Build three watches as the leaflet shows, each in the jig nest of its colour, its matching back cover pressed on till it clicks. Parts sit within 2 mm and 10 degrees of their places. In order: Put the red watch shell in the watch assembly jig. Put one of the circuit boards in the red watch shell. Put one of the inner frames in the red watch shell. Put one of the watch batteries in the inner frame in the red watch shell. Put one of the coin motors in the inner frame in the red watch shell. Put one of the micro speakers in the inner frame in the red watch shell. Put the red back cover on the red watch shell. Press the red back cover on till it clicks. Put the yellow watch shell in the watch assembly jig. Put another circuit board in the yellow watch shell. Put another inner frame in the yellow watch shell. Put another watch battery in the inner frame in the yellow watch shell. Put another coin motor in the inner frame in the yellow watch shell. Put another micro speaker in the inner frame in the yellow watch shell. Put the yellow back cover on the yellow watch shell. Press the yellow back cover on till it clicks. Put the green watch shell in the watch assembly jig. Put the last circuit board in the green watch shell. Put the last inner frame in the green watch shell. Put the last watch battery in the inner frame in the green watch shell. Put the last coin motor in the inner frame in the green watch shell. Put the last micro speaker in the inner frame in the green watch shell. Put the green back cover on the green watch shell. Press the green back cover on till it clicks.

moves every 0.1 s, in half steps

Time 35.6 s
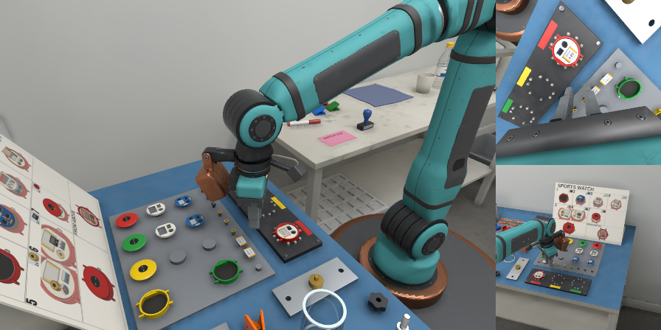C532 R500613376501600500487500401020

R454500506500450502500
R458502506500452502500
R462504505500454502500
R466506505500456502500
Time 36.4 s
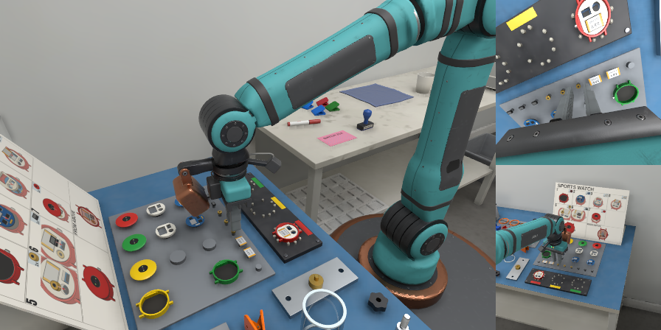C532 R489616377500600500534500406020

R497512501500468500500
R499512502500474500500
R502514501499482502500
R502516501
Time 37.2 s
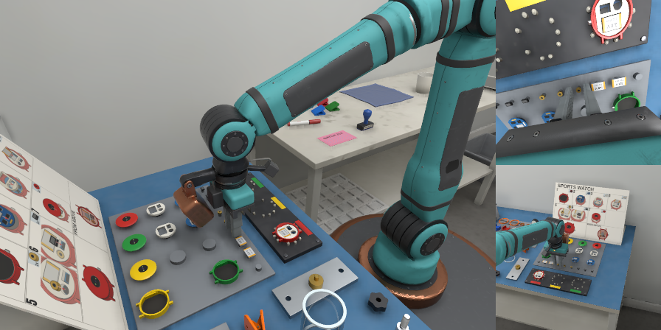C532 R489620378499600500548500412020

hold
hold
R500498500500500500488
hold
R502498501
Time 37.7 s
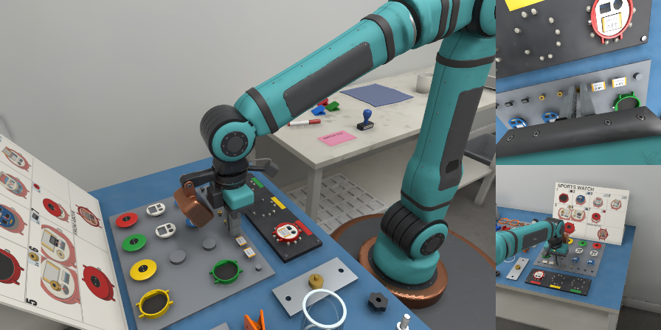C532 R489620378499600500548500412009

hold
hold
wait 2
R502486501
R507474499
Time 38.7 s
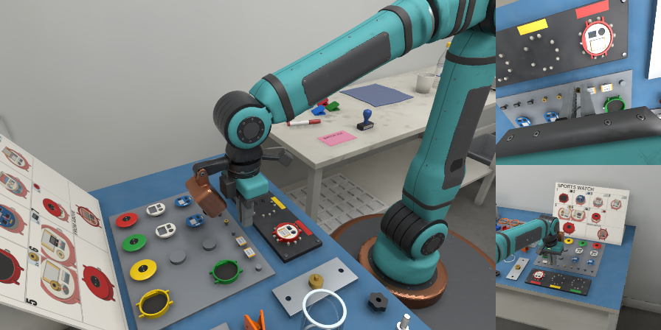C532 R498613377499600500548501412009

R639490487
R634502488
R605514491
R572524493
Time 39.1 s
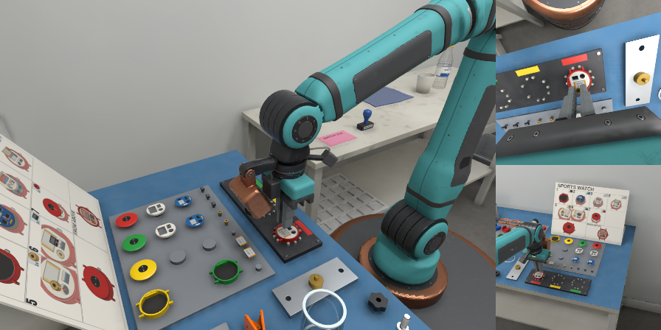C532 R518614375499600500548501412009

R540526497
R519524499
R509516500
R504510500
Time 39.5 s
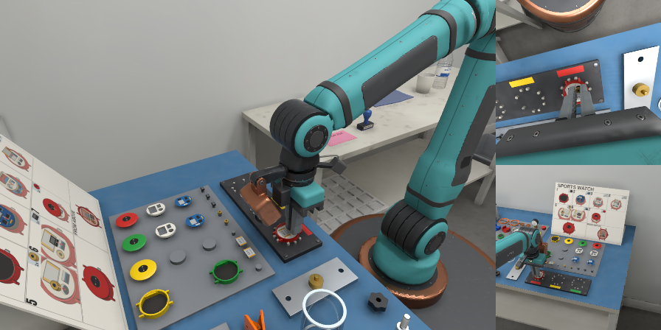C532 R521618374499600500548501412009

hold
hold
hold
hold
R500498500500500500512
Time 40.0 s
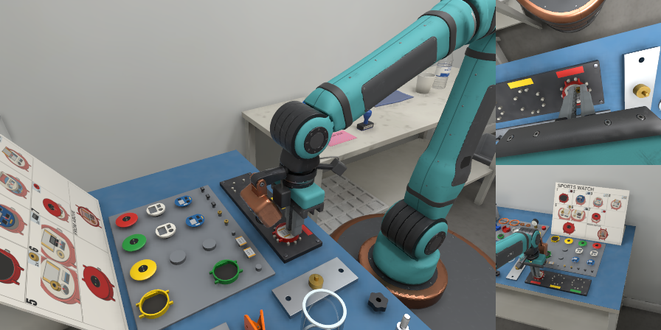C532 R521618374499600500548500412009

hold
hold
R502498501
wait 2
R501488503
R495476504
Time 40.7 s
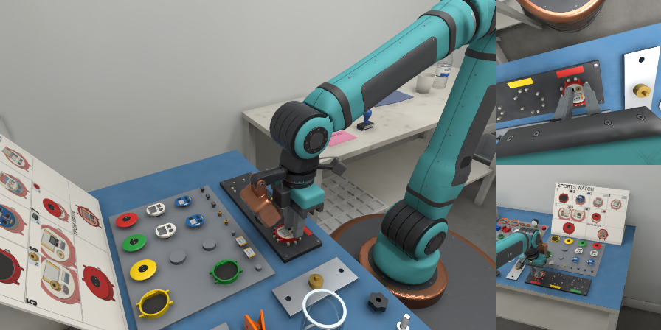C532 R521618374500600500548500412021

R478464515
R452458529
R421466548
R398480563
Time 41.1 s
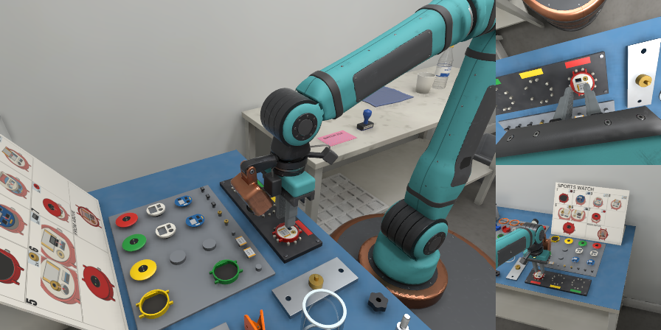C532 R515613378500600500548500412021

R383490573
R377496576
R374498577
R374500577
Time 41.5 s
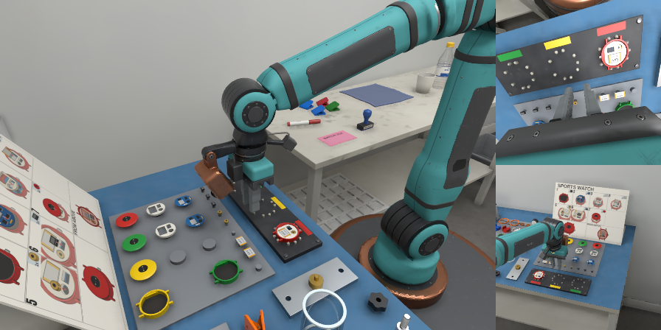C532 R497612389500600500548500412021

R381508572
R394516565
R423530549
R452538531
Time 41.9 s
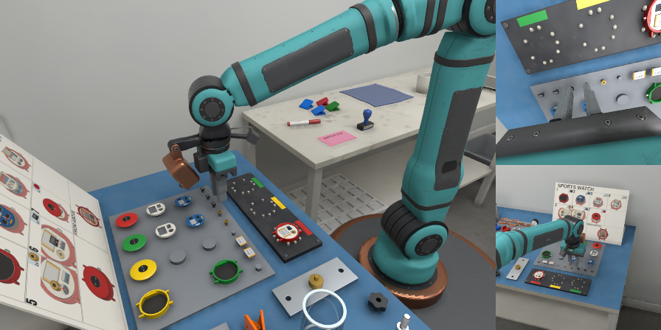C532 R479614399500600500548500412021

R478536515
R493530505
R499520502
R502514501
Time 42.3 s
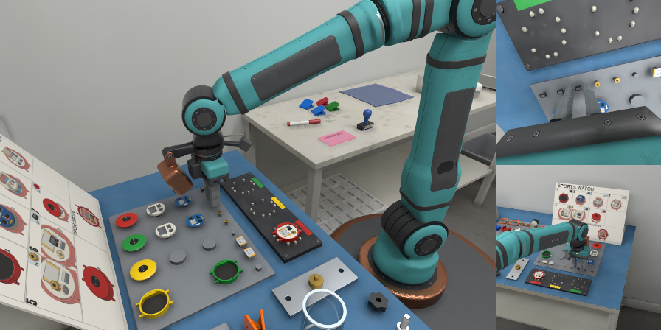C532 R476619401500600500548500412021

hold
hold
hold
hold
R502498501500500500489
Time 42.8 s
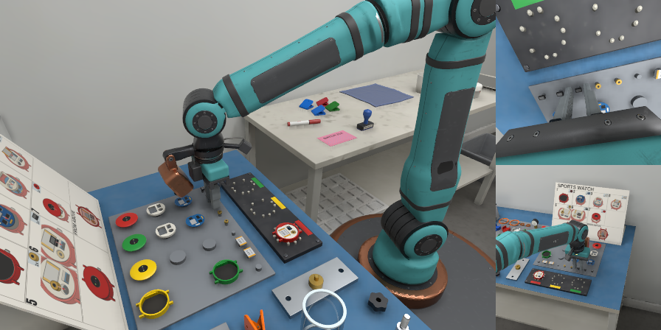C532 R476621401500600500548500412021

hold
hold
R500498500500500500497
hold
hold
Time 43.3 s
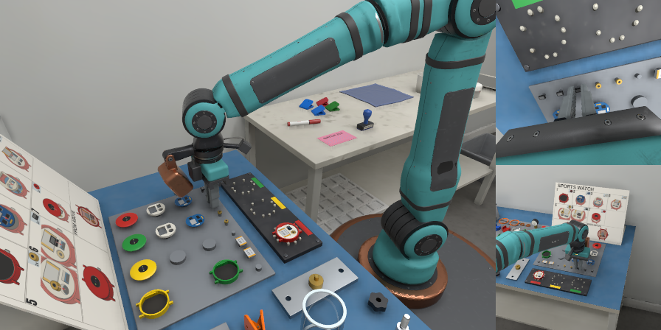C532 R476621401500600500548500412011

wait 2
R503488499
R505476498
R519458490
R538446480
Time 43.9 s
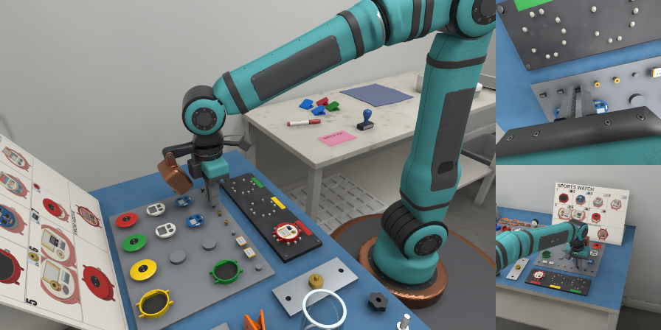C532 R477618401500600500548500412011

R570452463
R597466448
R616482438
R623492433
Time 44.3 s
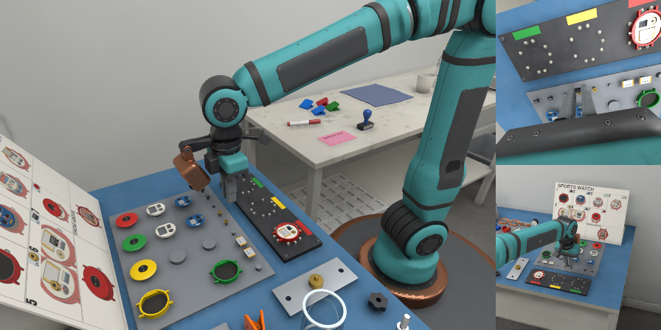C532 R487612395500600500548501412011

R626496432
R626498432
R621502436
R609510441
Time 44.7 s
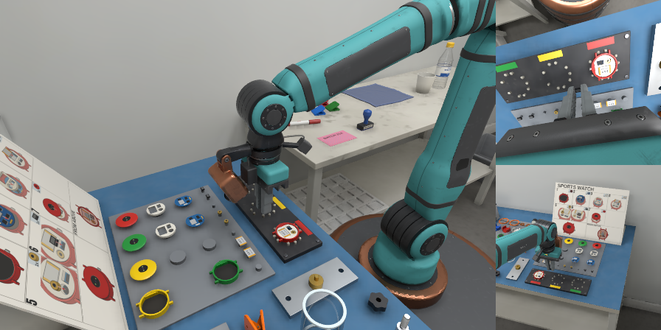C532 R508612383499600501548501412011

R583520456
R554528472
R528530486
R512526495
